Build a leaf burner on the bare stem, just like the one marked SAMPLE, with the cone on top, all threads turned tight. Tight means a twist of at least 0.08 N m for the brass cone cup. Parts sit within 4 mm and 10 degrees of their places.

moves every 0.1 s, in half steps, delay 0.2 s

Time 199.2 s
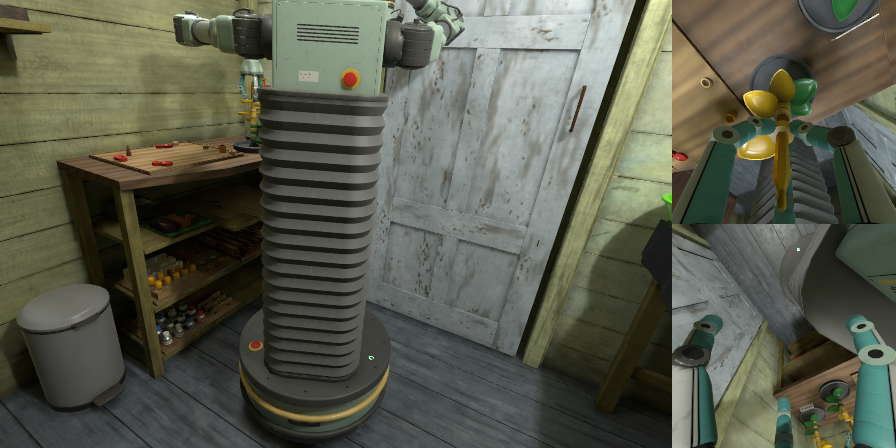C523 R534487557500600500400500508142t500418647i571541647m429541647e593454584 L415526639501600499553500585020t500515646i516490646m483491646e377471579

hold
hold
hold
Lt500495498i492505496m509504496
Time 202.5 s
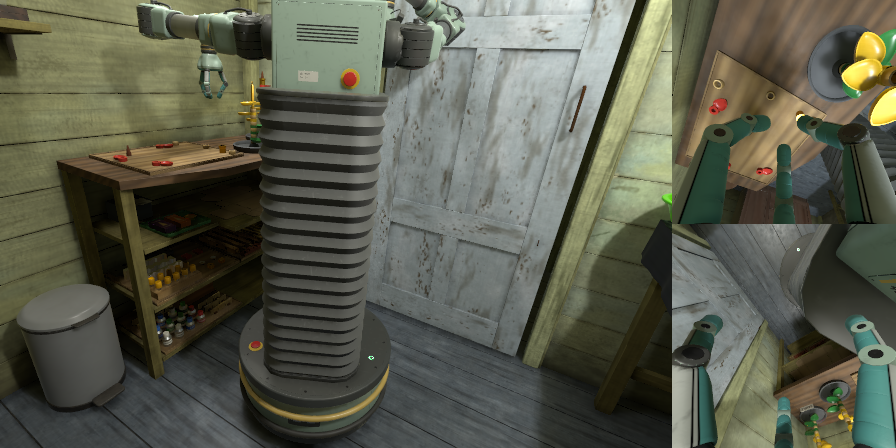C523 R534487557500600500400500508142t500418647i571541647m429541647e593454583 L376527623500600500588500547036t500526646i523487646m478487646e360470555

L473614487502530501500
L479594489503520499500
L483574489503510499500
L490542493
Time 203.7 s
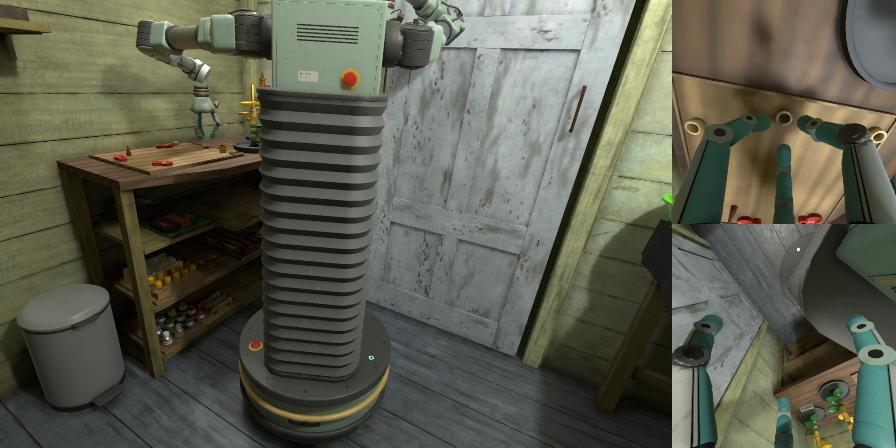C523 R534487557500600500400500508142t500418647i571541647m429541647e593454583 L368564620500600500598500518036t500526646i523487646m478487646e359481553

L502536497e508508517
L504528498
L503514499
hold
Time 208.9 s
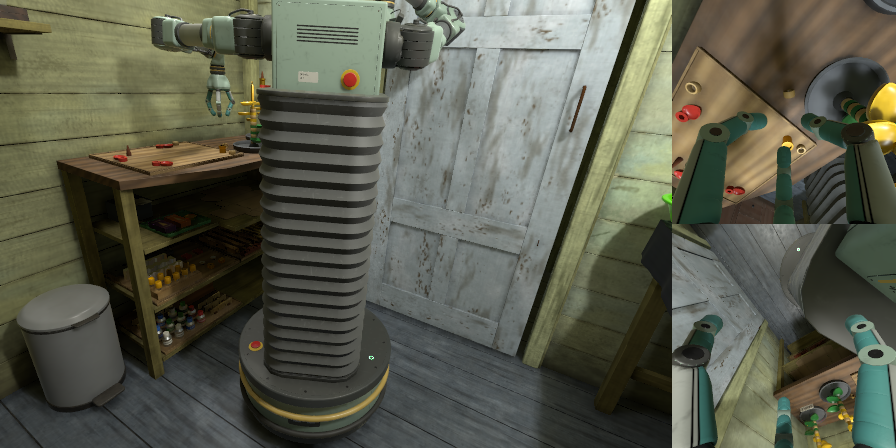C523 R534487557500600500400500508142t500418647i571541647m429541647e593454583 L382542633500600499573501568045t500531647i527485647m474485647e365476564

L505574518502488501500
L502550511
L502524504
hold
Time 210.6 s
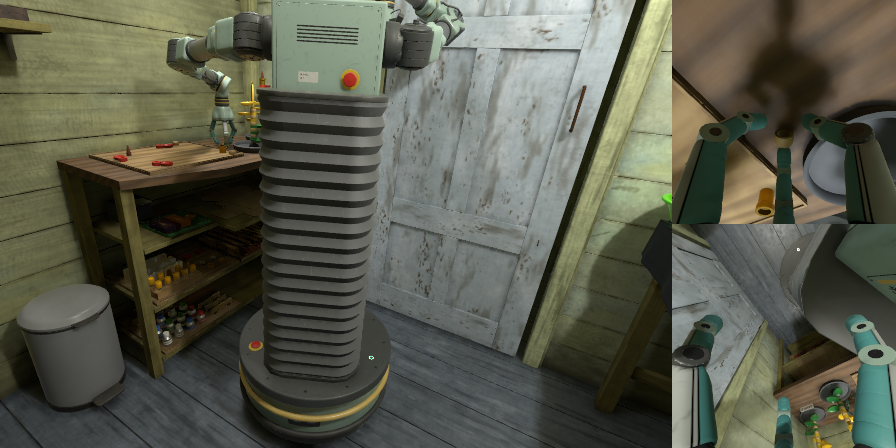C523 R534487557500600500400500508142t500418647i571541647m429541647e593454583 L382572639500600500557500582045t500531647i527485647m474485647e372491573

L495496511
L495496511
L496496509
L498496506
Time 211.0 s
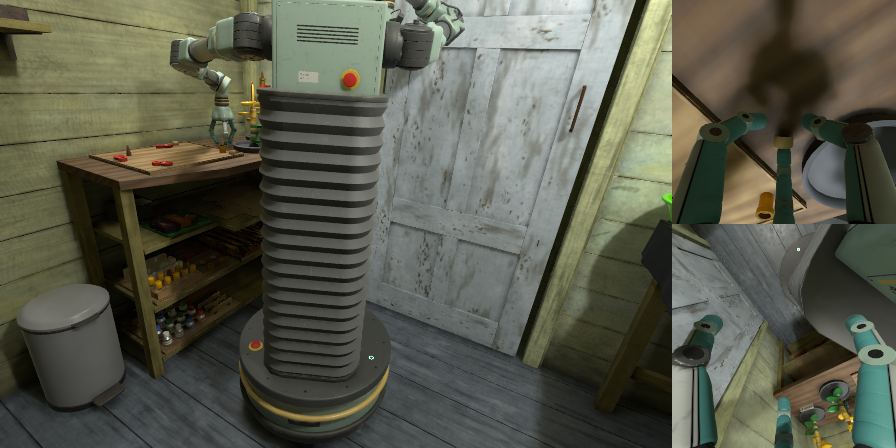C523 R534487557500600500400500508142t500418647i571541647m429541647e593454583 L381573642500600500557500582045t500531647i527485647m474485647e373491575

L500494500
L501482498
L502468497
L501458498
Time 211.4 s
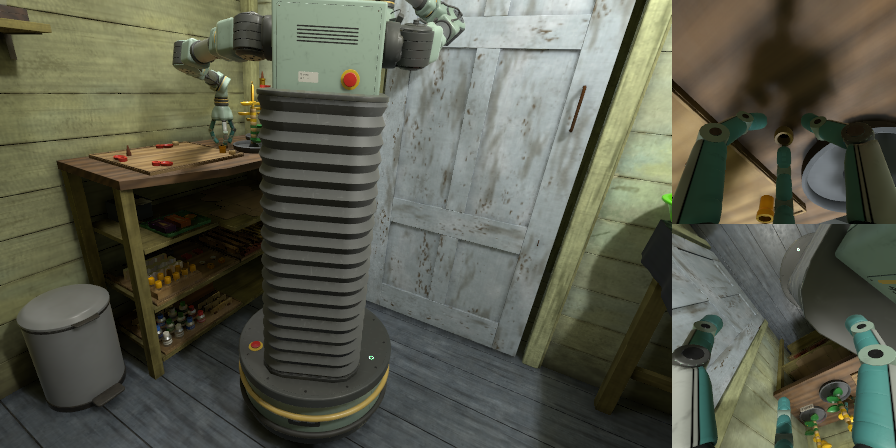C523 R534487557500600500400500508142t500418647i571541647m429541647e593454583 L380572644500600500557500582045t500531647i527485647m474485647e375492576

L501458496
L502470497
L502484497
hold
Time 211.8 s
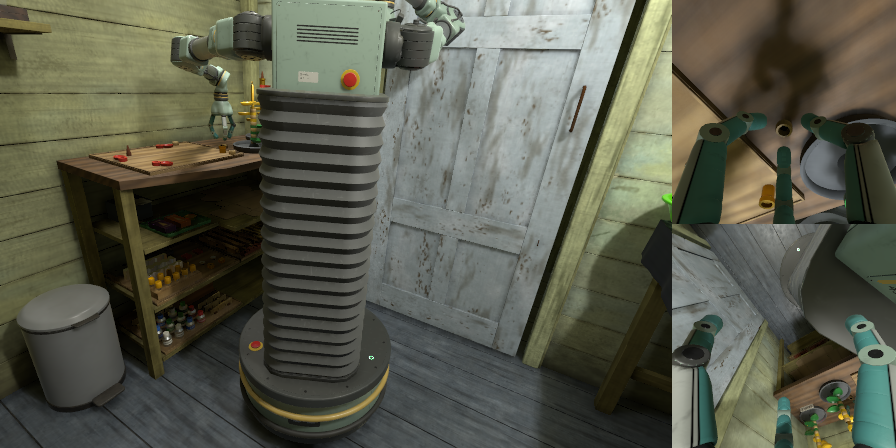C523 R534487557500600500400500508142t500418647i571541647m429541647e593454583 L380567644500600500557500582045t500531647i527485647m474485647e373488575

hold
hold
L511496483t500499500i499500500m501501500
L517496470t500496499i495503498m506503498
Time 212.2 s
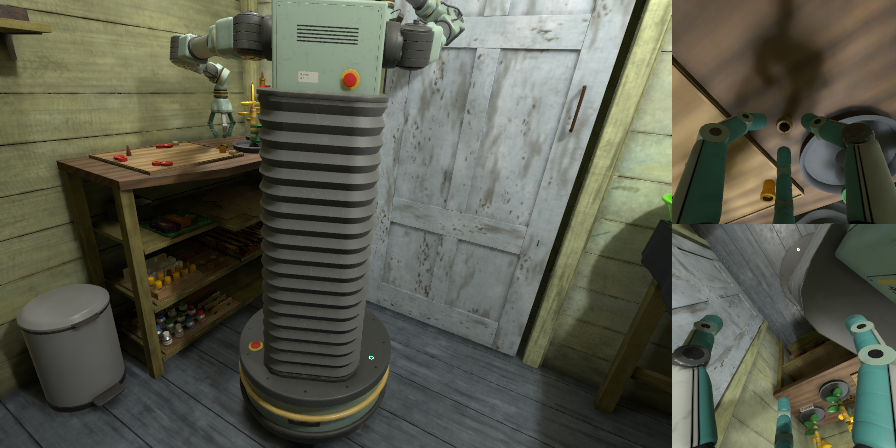C523 R534487557500600500400500508142t500418647i571541647m429541647e593454583 L380565644500600500557500582045t500531647i527485647m474485647e373488575

L514494471t500497500i498501500m502501500
Lt500496499i496502499m505503499
L503496495t500500501i500500501m499499500
Lt500501500
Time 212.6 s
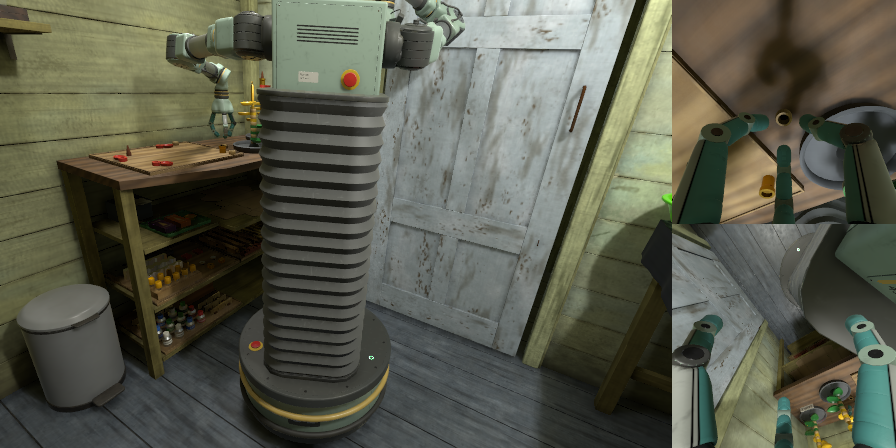C523 R534487557500600500400500508142t500418647i571541647m429541647e593454583 L382565640500600500557500582039t500528646i524486646m477487646e371487572

hold
L502500497
L502512497
L501528498
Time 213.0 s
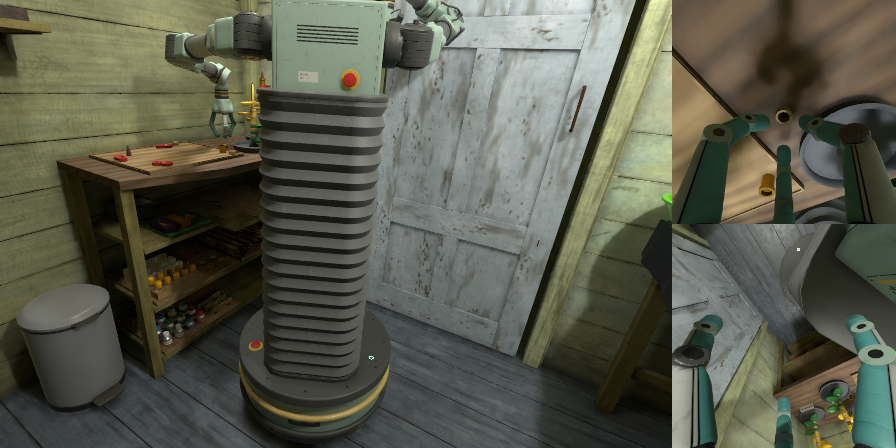C523 R534487558500600500400500508142t500418647i571541647m429541647e593454583 L382565640500600500557500582039t500528647i524486647m476486646e371487572

L503540499
L501544498
L503538499
L502528497
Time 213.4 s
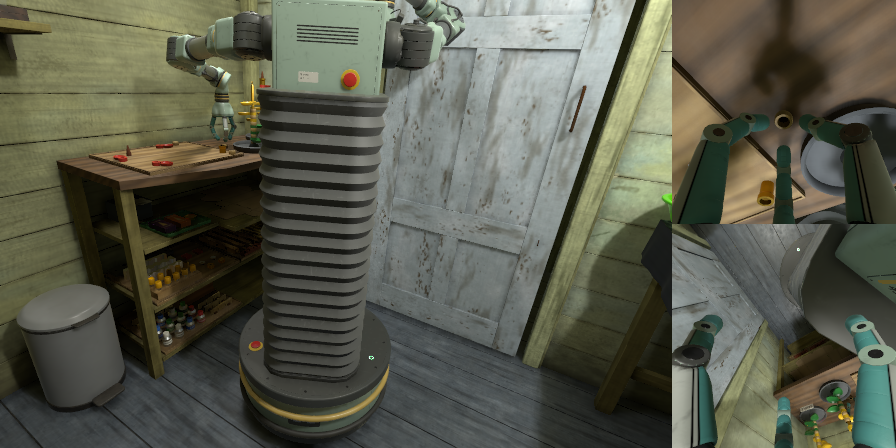C523 R534487557500600500400500508142t500418647i571541647m429541647e593454583 L382568640500600500557500582040t500528646i524486647m476486646e372490573

L502514497
hold
hold
hold
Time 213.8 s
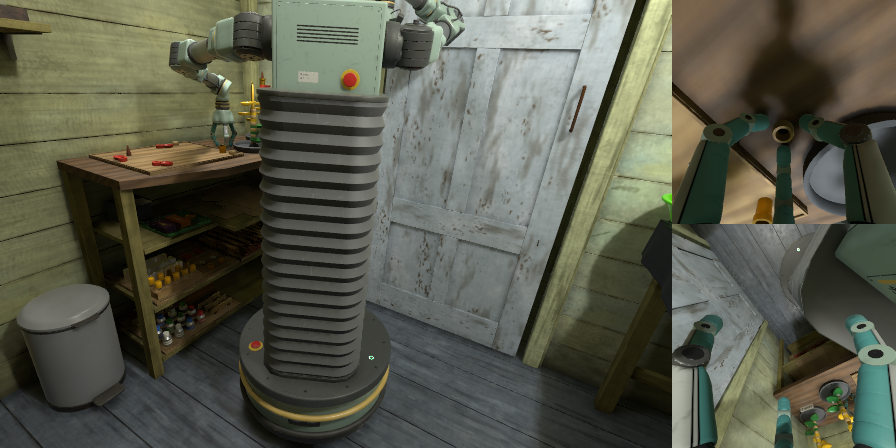C523 R534487558500600500400500508142t500418647i571541647m429541647e593454583 L382576640500600500557500582040t500528646i524486647m476486646e373493574

Lt500495500i495503499m503502500
Li495503499
Li495503500m503502500
Lt500495500i496502500m503502500
Li496502500m503502500
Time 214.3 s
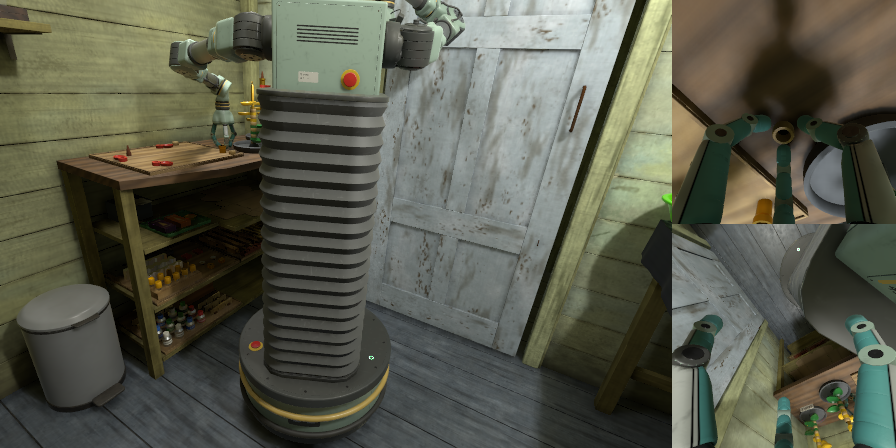C523 R534487557500600500400500508142t500418647i571541647m429541647e593454583 L382576640500600500557500582034t500525646i521488646m478487646e373493574

Lt500495500i496502500m503502500
Lt500495500i496502500m503502500
Lt500495500i496502500m503502500
Lt500499499i498502499m502501499
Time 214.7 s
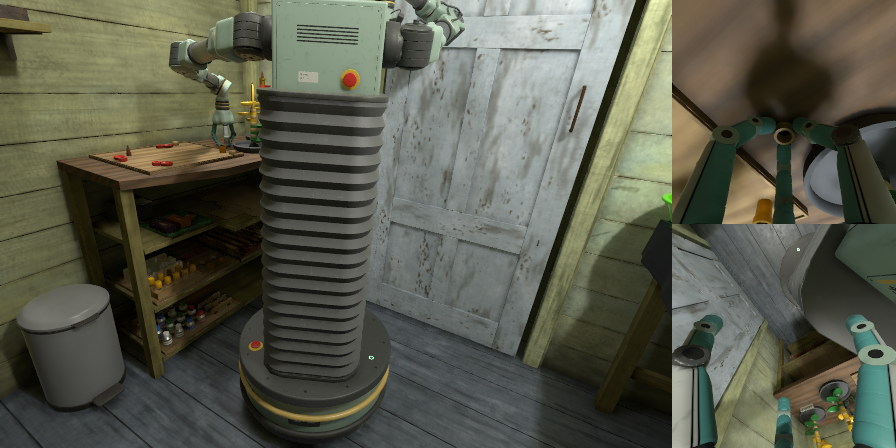C523 R534487557500600500400500508142t500418647i571541647m429541647e593454583 L382576640500600500557500582025t500520646i517490646m481489646e373493574

Lt500496498i494504497m507504497
Lt500493496i490506494m511507494
Lt500492496i489505494
hold
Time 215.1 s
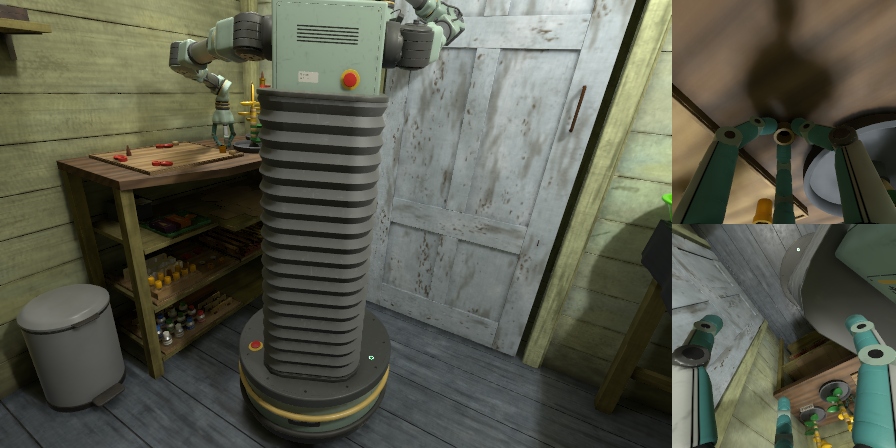C523 R534487557500600500400500508142t500418647i571541647m429541647e593454583 L382576640500600500557500582022t500518647i515491647m481489647e373493574

hold
L504476498
L501454498
L501424498
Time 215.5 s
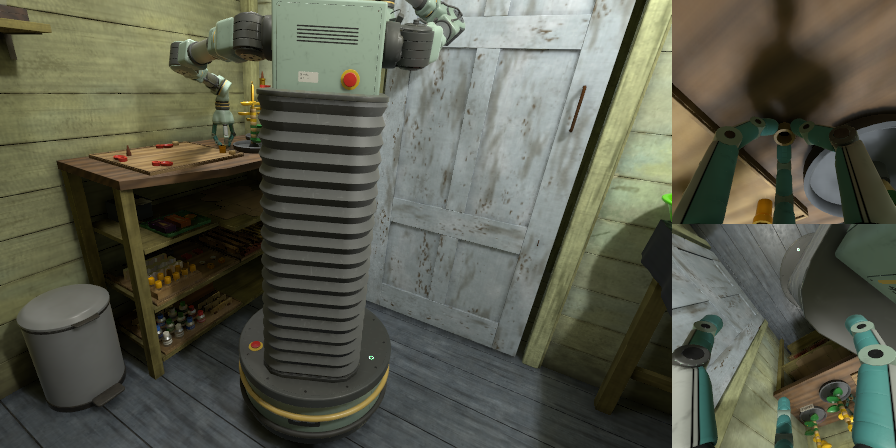C523 R534487557500600500400500508142t500418647i571541647m429541647e593454583 L382576640500600500557500582020t500517646i514492646m482490646e373493574

L502404497
L502378497
L502360497
L501348498
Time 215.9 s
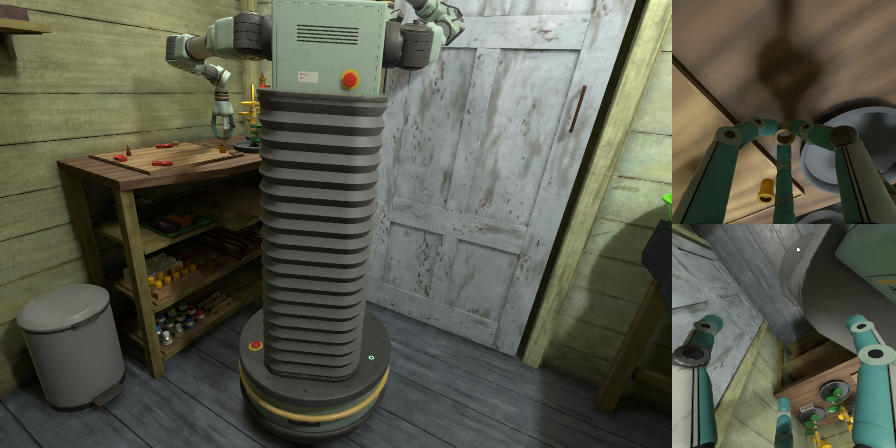C523 R534487557500600500400500508142t500418647i571541647m429541647e593454583 L382567640500600500557500582020t500517646i514492646m482490646e371487572

L502344497
L502342497
L504342498498500499500
L511342498
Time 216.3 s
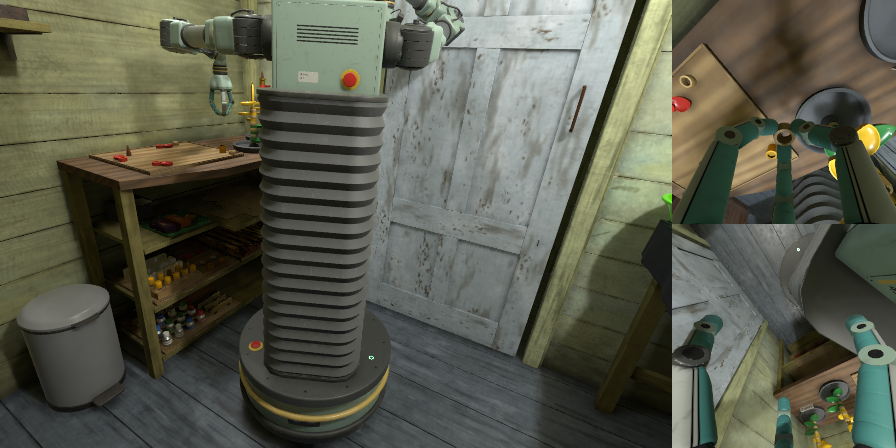C523 R534487557500600500400500508142t500418647i571541647m429541647e593454583 L382542640500600501557500582020t500517646i514492646m482490646e369475570

L524348496i490503495m511506495
L561368494
L595394493
L620434492
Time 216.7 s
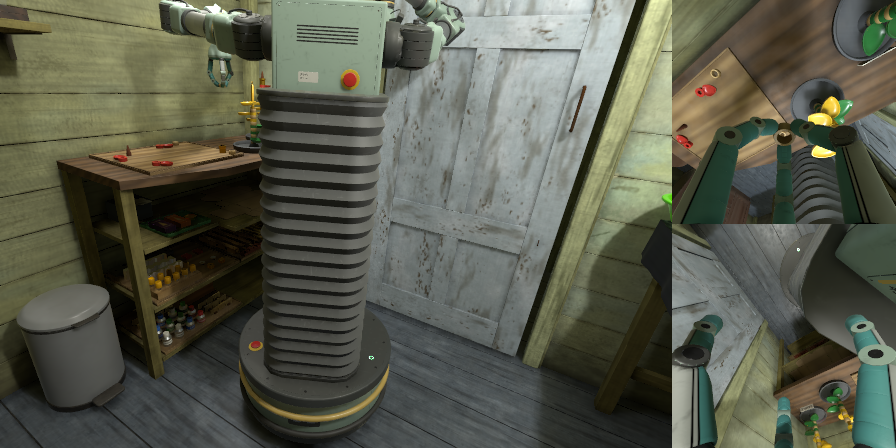C523 R534487557500600500400500508142t500418647i571541647m429541647e593454583 L383513640501600500557499582020t500517646i514492646m482490646e371461571

L624466493
L610488493
L588496493
L554498495
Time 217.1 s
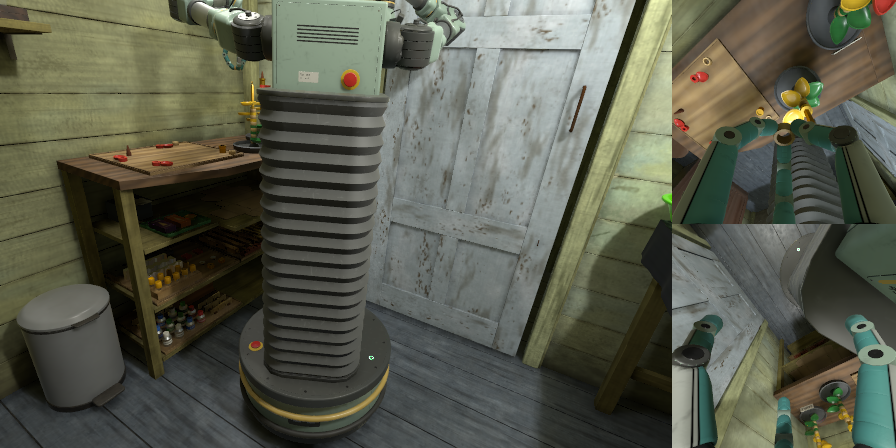C523 R535487557500600500400500508142t500418647i571541647m429541647e593454583 L403495639500600500557500582020t500517646i514492646m482490646e377453575

hold
hold
hold
hold
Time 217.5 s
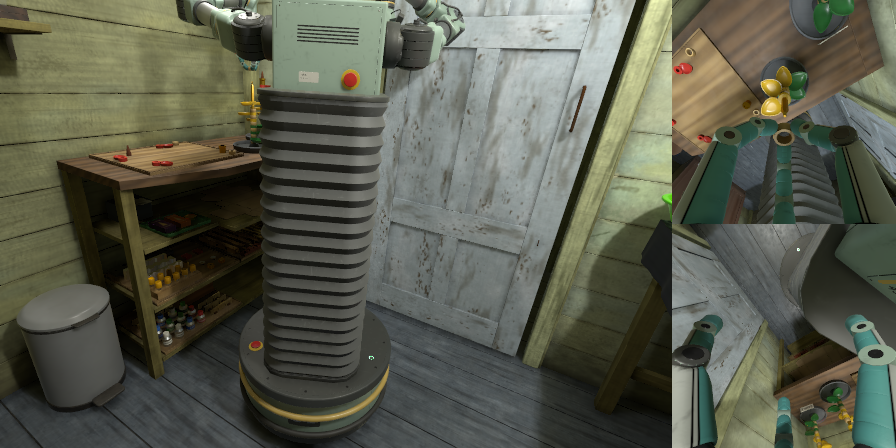C523 R535487558500600500400500508142t500418647i571541647m429541647e593454584 L414495638500600500557500582020t500517646i514492646m482490646e381453578

L501512498
L501528498499500497500
L501542498
L499550497
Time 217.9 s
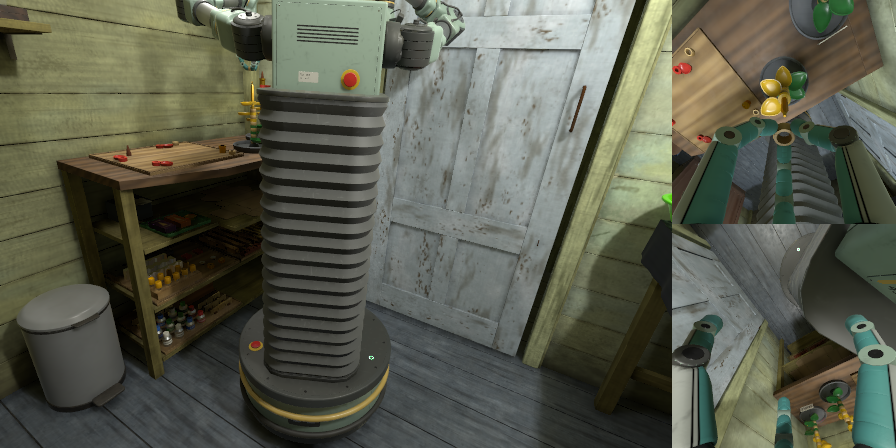C523 R534487557500600500400500508142t500418647i571541647m429541647e593454584 L414495638500600500557500582020t500517646i514492646m482490646e380453578

L502552497
L502552497
L502550497
L502552497
